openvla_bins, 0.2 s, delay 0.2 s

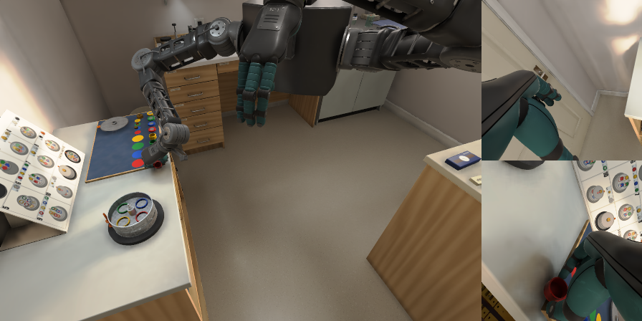R -341 13 984, -15 29 95, -91 33 -24, 23, tips 15 20 124, 15 72 125, 6 43 74, -10 40 67. L 31 -105 414, 4 74 67, 42 -62 66, 96, tips 15 12 123, 21 -106 124, 4 -106 125, -13 -107 122. Base. Camera 1537, -4 -74 -67

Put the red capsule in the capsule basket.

128 128 128 128 128 128 37 128 129 128 128 126 128 128 128 128 128 128 128 128 128 128 128 128 128 255 128 128 128 128 128 128 128 128 128 128 128 128 128 128 128
